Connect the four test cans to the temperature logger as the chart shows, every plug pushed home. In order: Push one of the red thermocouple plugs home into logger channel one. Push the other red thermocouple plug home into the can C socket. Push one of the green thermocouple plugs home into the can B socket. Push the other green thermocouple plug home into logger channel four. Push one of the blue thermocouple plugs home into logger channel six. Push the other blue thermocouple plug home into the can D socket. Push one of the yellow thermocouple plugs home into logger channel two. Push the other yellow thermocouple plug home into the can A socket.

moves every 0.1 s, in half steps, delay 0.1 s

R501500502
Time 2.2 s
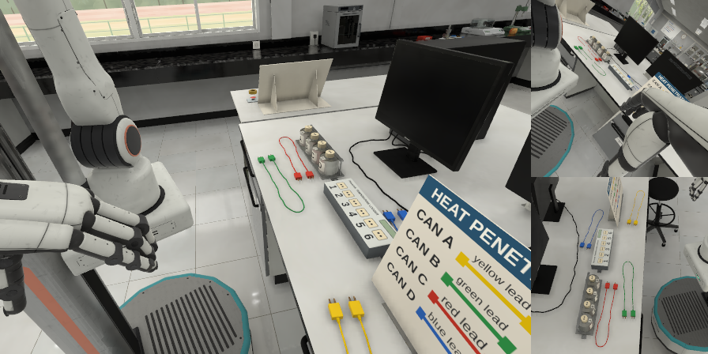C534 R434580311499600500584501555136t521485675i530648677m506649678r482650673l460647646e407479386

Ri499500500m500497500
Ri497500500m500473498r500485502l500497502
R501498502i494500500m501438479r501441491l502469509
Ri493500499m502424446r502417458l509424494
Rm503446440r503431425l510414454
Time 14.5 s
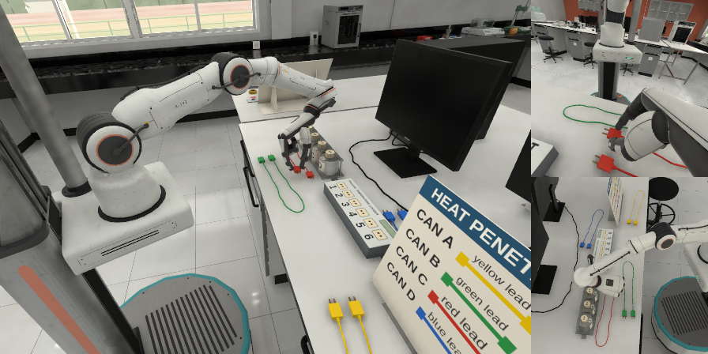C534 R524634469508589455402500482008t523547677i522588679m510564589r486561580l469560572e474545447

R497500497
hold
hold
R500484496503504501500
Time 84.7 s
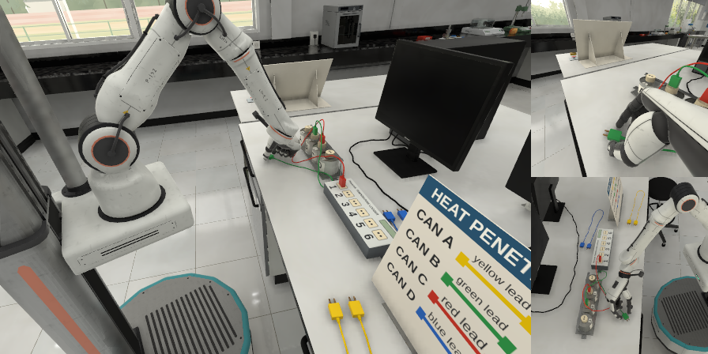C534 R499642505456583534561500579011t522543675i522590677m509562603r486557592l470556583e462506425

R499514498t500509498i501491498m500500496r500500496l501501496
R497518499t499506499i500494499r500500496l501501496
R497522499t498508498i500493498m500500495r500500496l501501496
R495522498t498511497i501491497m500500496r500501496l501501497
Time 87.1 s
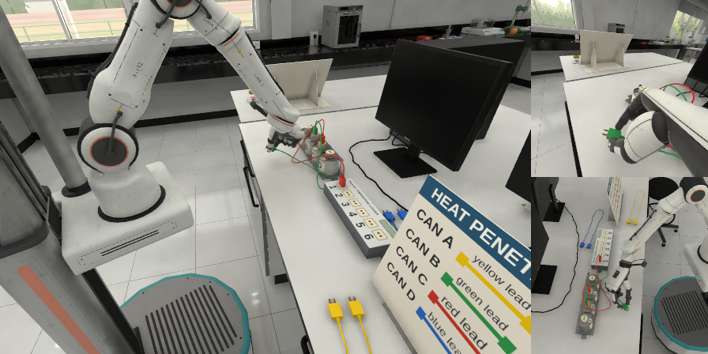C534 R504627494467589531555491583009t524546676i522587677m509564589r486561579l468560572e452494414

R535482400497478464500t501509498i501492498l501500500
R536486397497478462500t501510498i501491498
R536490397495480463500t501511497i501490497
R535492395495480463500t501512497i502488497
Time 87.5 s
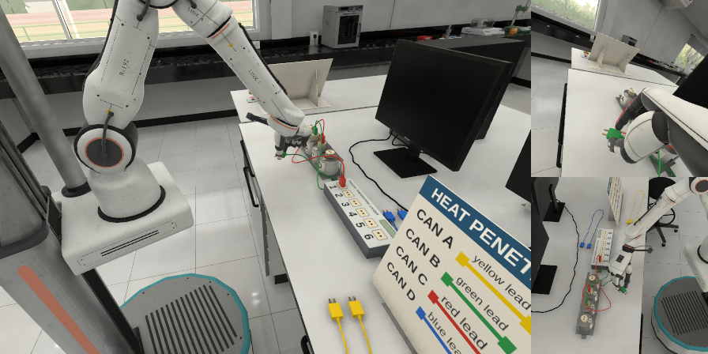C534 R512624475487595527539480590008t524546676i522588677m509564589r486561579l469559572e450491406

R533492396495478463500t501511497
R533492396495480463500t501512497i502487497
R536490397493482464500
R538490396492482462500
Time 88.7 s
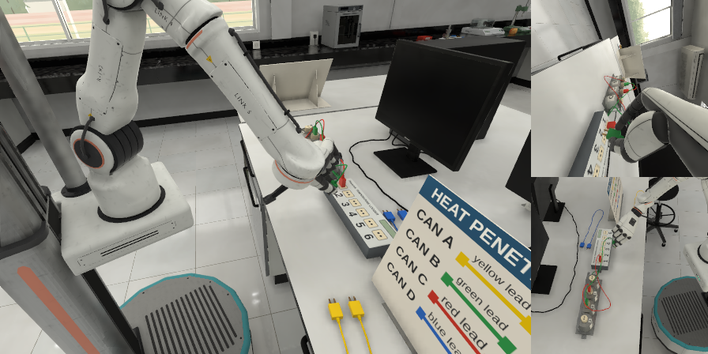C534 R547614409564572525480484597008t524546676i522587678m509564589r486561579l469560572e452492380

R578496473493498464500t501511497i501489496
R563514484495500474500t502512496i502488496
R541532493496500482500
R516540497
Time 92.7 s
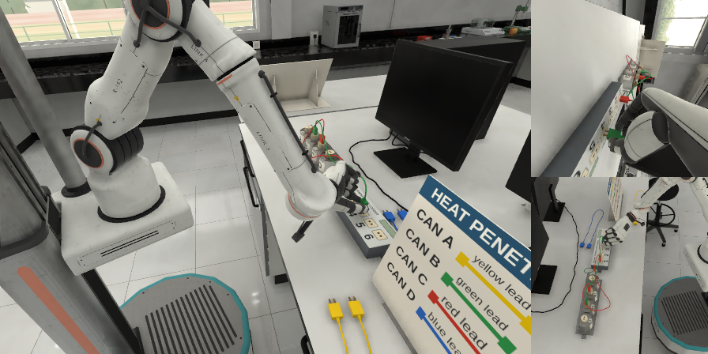C534 R563627403581555518478501598007t523546676i522587677m510564589r486561579l469560572e464502377

R498504505
R498504501
R502502495
R502502499
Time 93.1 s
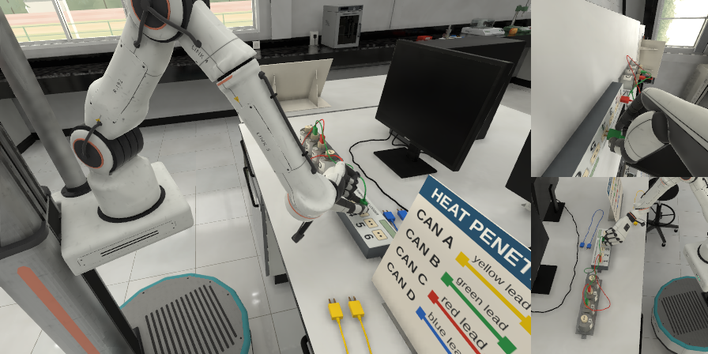C534 R563627403581556518478501598007t524547676i522587678m510564589r486561579l469560572e465502376

R499502507
R499502503
R500502496
R499502498
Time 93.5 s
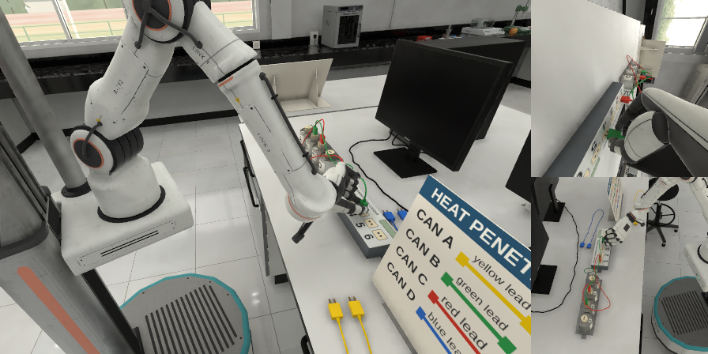C534 R563628404581556518478501598007t523546676i522586678m510564589r486561579l469560572e465502377

R500502504
R500502504
R500502500
R499502498
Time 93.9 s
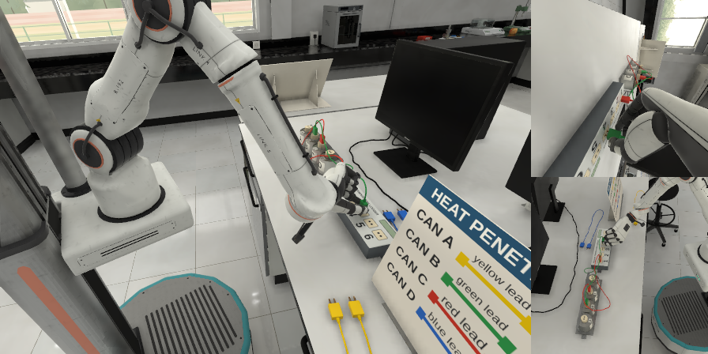C534 R563628404581555518478501598007t523547676i522587678m510564589r486561579l469560572e465502377

hold
hold
R501504502t505522493i504478492
Rt505524493i504477492
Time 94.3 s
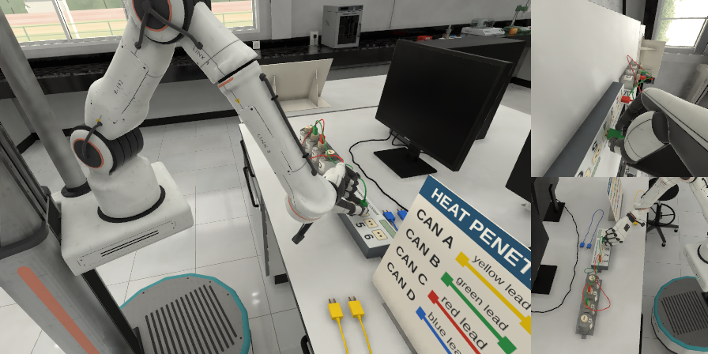C534 R563628403581555518478501598007t523547676i522587678m510564589r486561579l469560572e465502376

R501506497t505524492i504476491
R502508495
R502508499
R500510504
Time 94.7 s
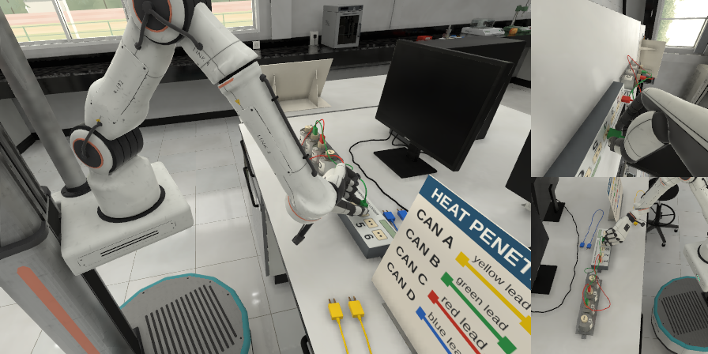C534 R563628403581555518478501597007t524547676i522586677m510564589r486561579l469560572e465503376

R500510500
R502512495499500503500
R502512499
R502514504
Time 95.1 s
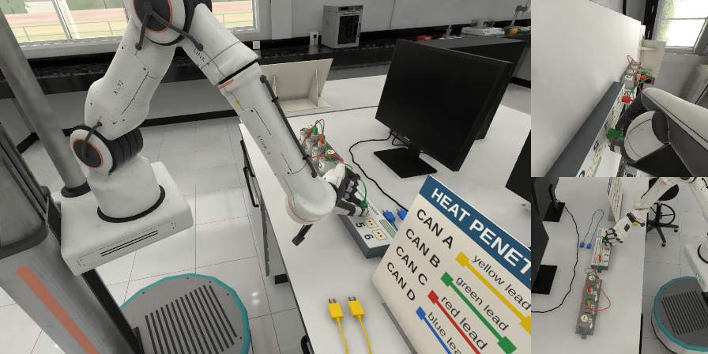C534 R563629403581555518478501597006t524548676i522587677m510564589r486561579l469560572e466503376

R503514501
R502510495
R501512497
R501514502
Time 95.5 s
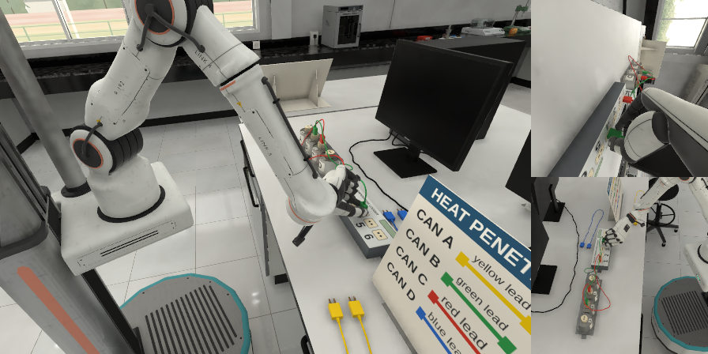C534 R563630403581555518478501597006t524548676i522587677m510564589r486561579l469560572e466503376

R503514501
R504516498t501524492i504477492
hold
hold
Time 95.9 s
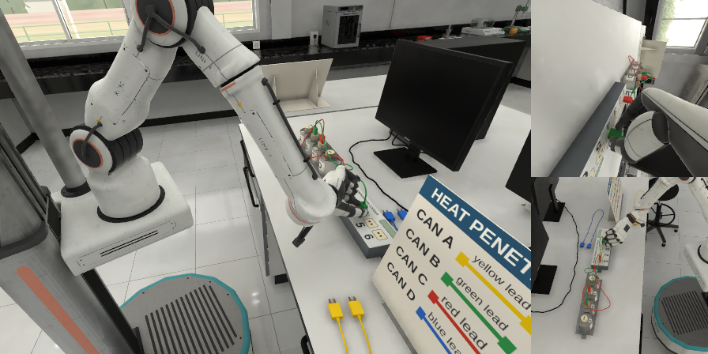C534 R563630403581555518478501597006t521548676i522587678m510564589r486561579l469560572e467504376

hold
R502504499
R498498501500500500500t503517495i503482494
R498498501t501506498i501494498
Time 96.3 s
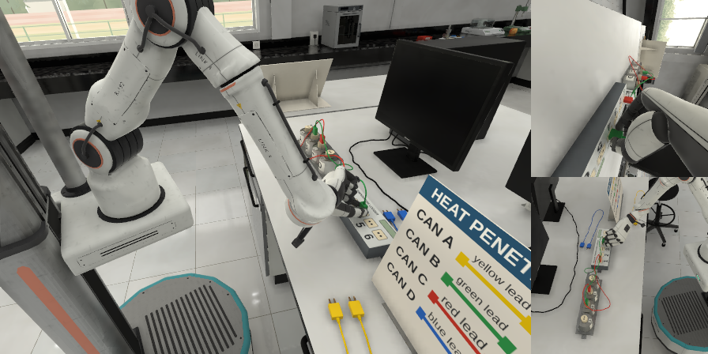C534 R563630403581556518478501597006t520548676i522587678m510564589r486561579l469560572e466504376

Rt499500500i500501500
Rt500499500i500501500
Rt500499500i500502500
Rt500498500i500502500
Rt500497500i500504500
Rt500497500i500502500
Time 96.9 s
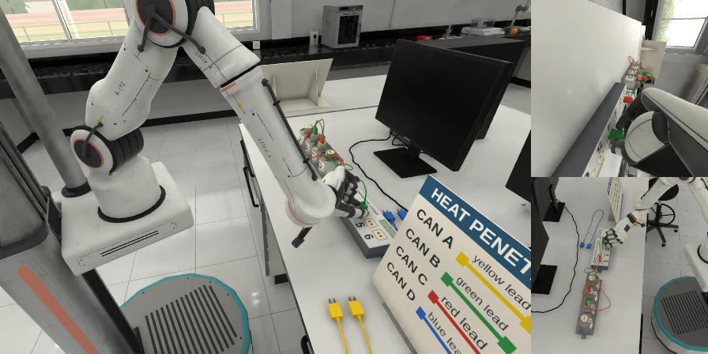C534 R563630403581556518478501597012t520544676i522591678m510564589r486561579l469560572e466504376

Rt501497500m500500503r500499502l500499502
Rt501497500m500499508r500498506l501497504
R497496499i499501500m499499511r500495507l501497508
R486486497t501498500m499500507r500498508l501499504
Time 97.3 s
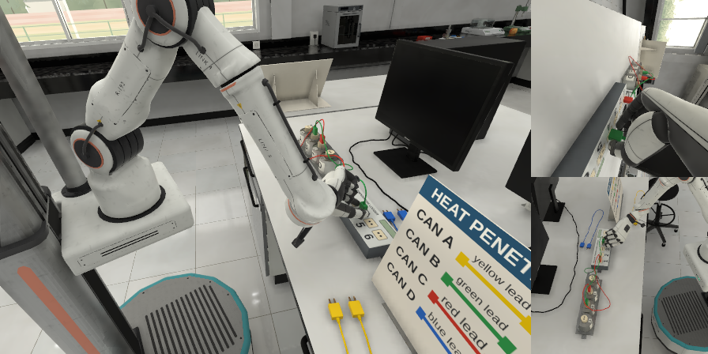C534 R563630403581556518478501597016t521541676i522593678m509562597r486558585l469557577e466503376

R471474493t501496500i500503500m499501505l502497504
R451458489t501495500i500504500m500500503r500501505l501498504
R444444487500504500500m500500503r500500503
R471436498504522505500m500500503r500500503
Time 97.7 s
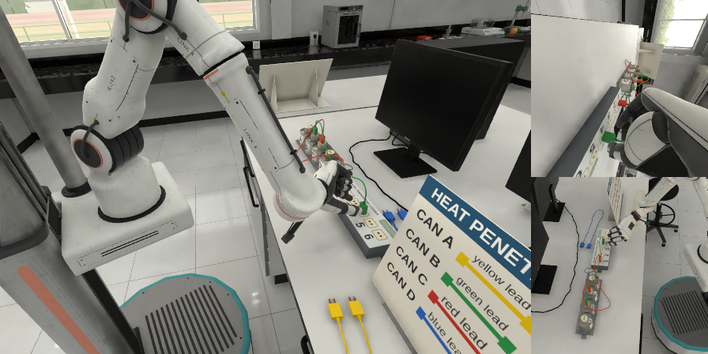C534 R554622400582555517479501598023t522536676i522597678m509562602r486558592l470554582e456496376

R511434510509544511500t500499501m500500503l500501502
R547446523514556516500r500500502
R568456527517560514500m500500502
R579464527522562515500
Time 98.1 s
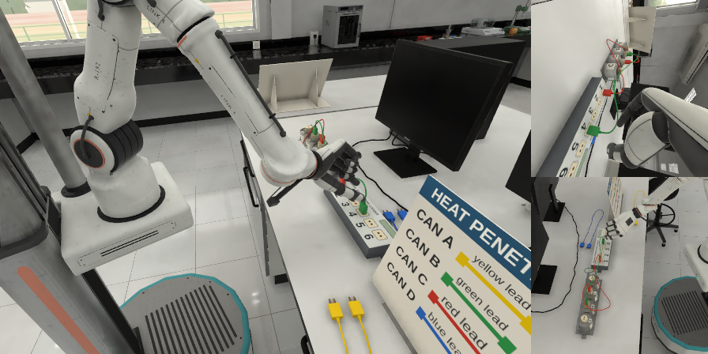C534 R562610403577563491518491598024t521535677i522598678m509562605r486557594l469555584e446488386

R581470526523560514500m500500501
R584476527523558514500
R584484527524556516500
R578496525525552517500
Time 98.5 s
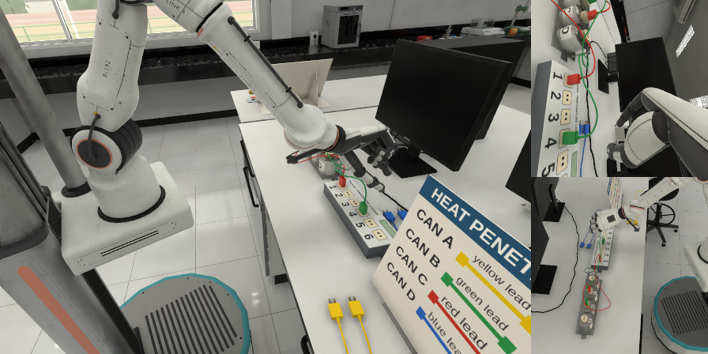C534 R581606407559576473561480577024t521535677i522598678m509562605r486557594l469555584e450490394

R572506519526548519500
R557514515527542521500
R543518508527534521500
R533518501524528520500
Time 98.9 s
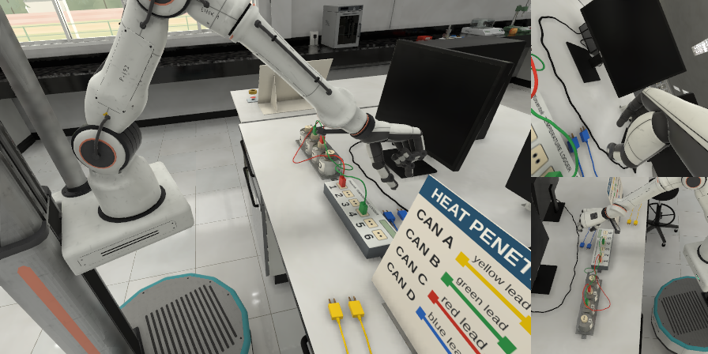C534 R592610410535590474585481548024t521535677i522598678m509562605r486557594l469555584e460496398

R523514497518520516500
R514510496516512511500
R511506495514508507500
R509510496514506507500
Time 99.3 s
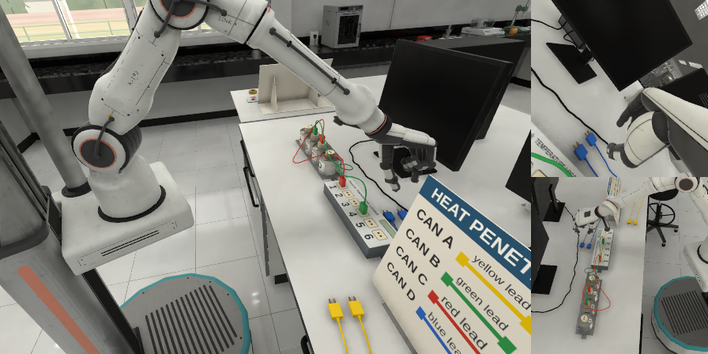C534 R596613409522596483592485535024t521535677i522598678m509562605r486557594l469555584e465500397

R506510499515506509500
R506510499513508510500
R509514496518512512500
R511532491535516520500
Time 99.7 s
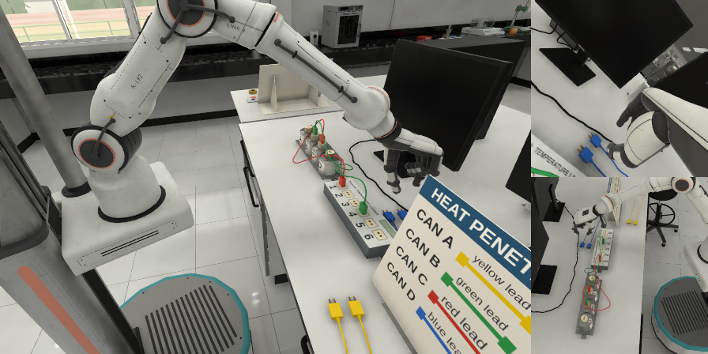C534 R597617409513599493596489527024t522535677i522598678m509562605r486557594l469555584e469504396

R512544488546518526500
R512550488546514521500
R507546491539510514500
R501546493530508509500
